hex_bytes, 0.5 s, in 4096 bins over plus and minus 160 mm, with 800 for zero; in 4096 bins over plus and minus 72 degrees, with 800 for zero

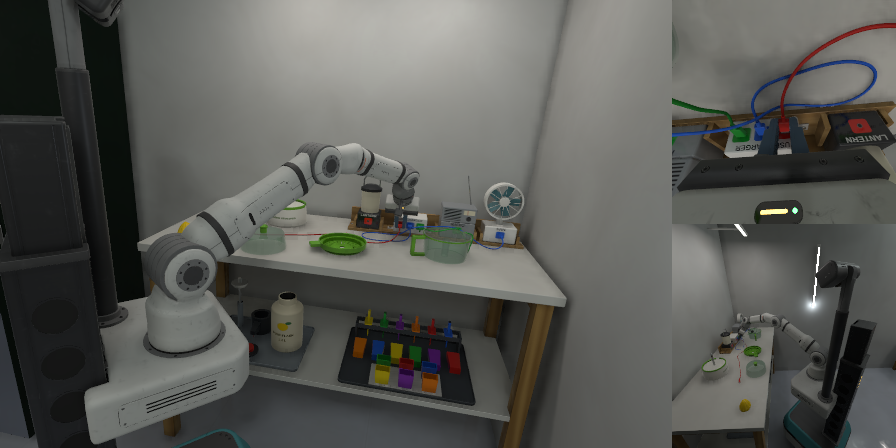R 254 399 1326, 10 86 49, -98 0 19, 15. Base. Camera 452, 2 30 95, 100 -6 0

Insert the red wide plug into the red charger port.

7837FD85E7FF7EF800F2C800800800
